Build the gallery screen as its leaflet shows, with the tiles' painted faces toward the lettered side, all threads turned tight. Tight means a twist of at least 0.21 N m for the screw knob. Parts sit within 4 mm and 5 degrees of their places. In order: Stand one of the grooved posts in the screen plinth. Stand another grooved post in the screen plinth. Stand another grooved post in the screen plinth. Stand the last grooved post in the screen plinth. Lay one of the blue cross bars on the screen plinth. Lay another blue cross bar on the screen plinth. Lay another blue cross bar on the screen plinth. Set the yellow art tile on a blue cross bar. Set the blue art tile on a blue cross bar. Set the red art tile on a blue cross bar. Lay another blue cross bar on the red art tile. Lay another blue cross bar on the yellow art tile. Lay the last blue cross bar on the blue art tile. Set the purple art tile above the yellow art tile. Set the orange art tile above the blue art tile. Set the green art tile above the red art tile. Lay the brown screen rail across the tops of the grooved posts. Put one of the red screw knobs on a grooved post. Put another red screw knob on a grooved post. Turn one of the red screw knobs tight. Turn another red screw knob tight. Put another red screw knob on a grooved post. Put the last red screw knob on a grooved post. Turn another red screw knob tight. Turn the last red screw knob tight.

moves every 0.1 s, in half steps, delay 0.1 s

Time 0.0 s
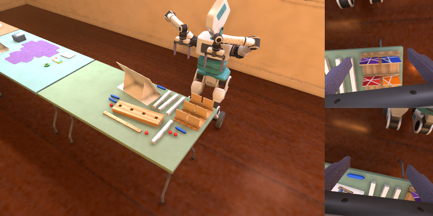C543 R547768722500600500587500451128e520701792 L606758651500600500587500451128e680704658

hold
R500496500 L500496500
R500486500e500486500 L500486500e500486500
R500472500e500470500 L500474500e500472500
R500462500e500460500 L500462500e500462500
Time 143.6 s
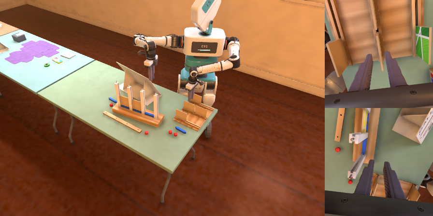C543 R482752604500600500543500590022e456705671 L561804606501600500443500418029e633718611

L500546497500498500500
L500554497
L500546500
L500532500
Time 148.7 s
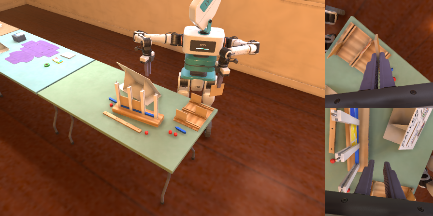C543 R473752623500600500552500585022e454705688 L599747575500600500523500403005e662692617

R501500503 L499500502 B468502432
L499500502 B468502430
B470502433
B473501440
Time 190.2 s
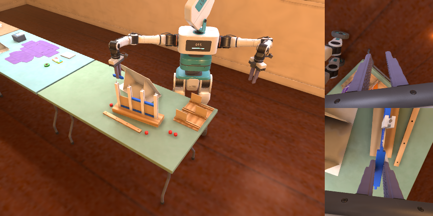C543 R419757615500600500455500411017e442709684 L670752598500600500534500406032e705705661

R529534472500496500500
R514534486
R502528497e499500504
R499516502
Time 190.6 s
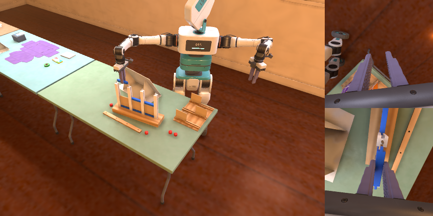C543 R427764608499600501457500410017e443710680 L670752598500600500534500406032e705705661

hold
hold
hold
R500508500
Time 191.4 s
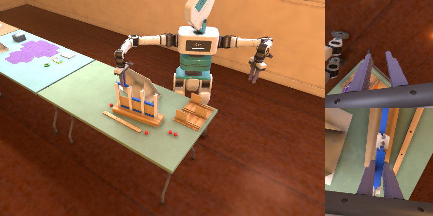C543 R426774608500600500457500410017e443712681 L670752598500600500534500406032e705705661

R500594500
R499596502
R499584502
R500558500
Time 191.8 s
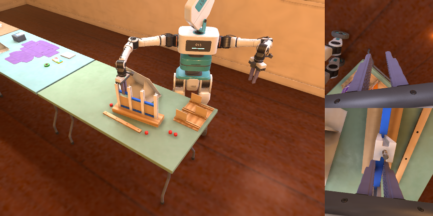C543 R426792608500600501457501410017e442716681 L670752598500600500534500406032e705705661

R501530498
R500510500
hold
hold
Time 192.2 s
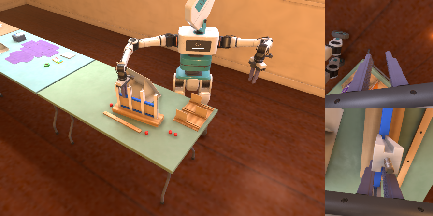C543 R426798608500600500457500410017e442718681 L670752598500600500534500406032e705705661

R500500500
R500500500500500500513
hold
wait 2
R500498500
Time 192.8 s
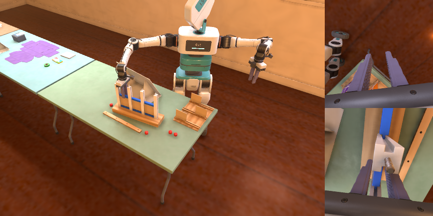C543 R426798608500600500457500410030e442718681 L670752598500600500534500406032e705705661

R500488500
R500474500
R500450500e501482506
R501426498
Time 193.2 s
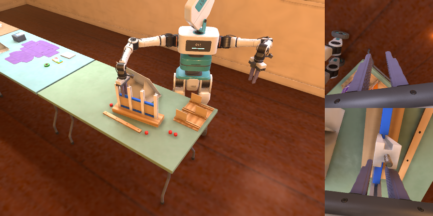C543 R426792608500600500457500410030e442716682 L670752598500600500534500406032e705705661

R501406498
R500398500500498500500
R500394500500492500500
R504398501500484500500
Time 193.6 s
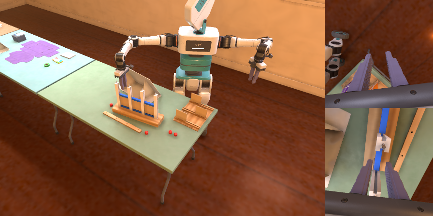C543 R426773608500600499458499409030e442713682 L670752598500600500534500406032e705705661

R520420503500472500500
R538446507502460501500e502478501
R563480511502450501500
R583506514501446498500
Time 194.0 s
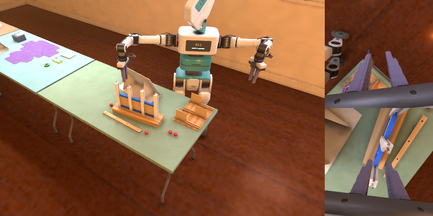C543 R435758610499600499487499401030e443708683 L670752598500600500534500406032e705705661

R594526516501446498500
R600534515501446498500
R603536517501446498500
R605534519501446498500
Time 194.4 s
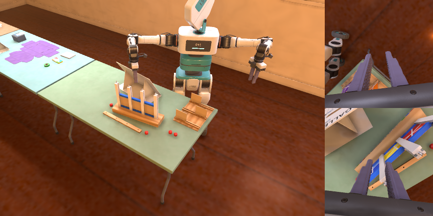C543 R456764613499600500529500404030e442711686 L670752598500600500534500406032e705705661

R603534518501444498500
R603536518501444498500
R603536517501446498500e505492481
R603534517500446497500
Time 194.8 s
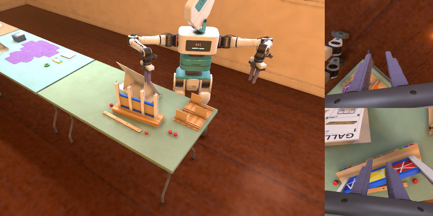C543 R479772617499600500566501425030e442711683 L670752598500600500534500406032e705705661

R603534518500446497500
R600536518501446498500
R602534516501446498500
R603534517501446498500e529492437
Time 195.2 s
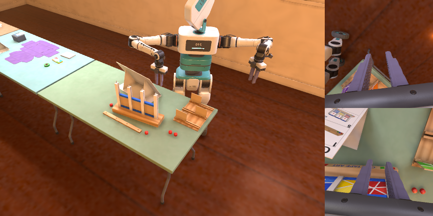C543 R502779621499600500591501458030e446710672 L670752598500600500534500406032e705705661

R600534518501446498500e535494433
R600532518500444497500e546496429
R603534517500444497500
R602534516500446500500
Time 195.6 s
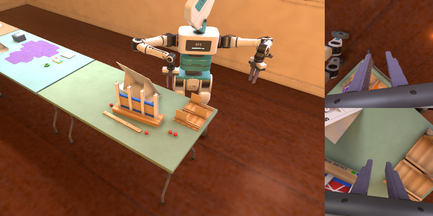C543 R521786625500600500600500495030e453709660 L670752598500600500534500406032e705705661

R602532516500446500500
R602532516500446497500
R600534518500446497500e585512434
R600534518498446499500
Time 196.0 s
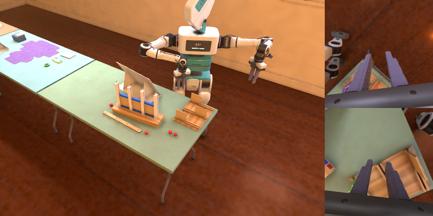C543 R547794629499600500591500541030e474712639 L670752598500600500534500406032e705705661

R600534518500446500500
R602534516501446498500
R592530516500452497500
R577524512500460497500
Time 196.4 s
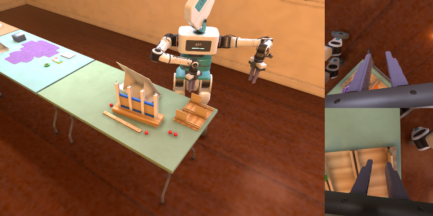C543 R566801633499600501571500571030e491715630 L670752598500600500534500406032e705705661

R554516509498470499500e554510486
R532510505498482499500e535504494
R513506503e517500498
R503502500501498498500
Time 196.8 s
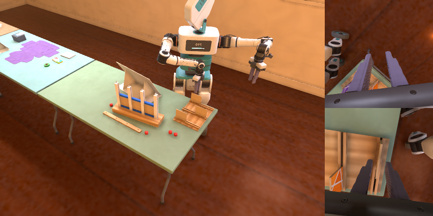C543 R577805635499600500556501583030e504718626 L670752598500600500534500406032e705705661

R500498500
hold
R500502500
R500516500
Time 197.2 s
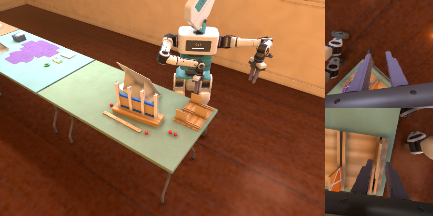C543 R577804635500600500555500583030e504718626 L670752598500600500534500406032e705705661

R497532500500502500500
R497546500
R499552502
R499544502
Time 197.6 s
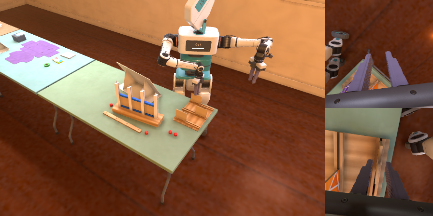C543 R576814635500600500556500583030e505724627 L670752598500600500534500406032e705705661

R500532500
R501516498
hold
hold
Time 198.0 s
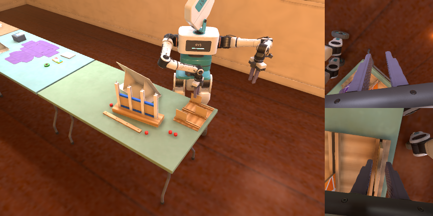C543 R576818635500600500556500583030e505727627 L670752598500600500534500406032e705705661

R499500502500500500470
hold
hold
hold
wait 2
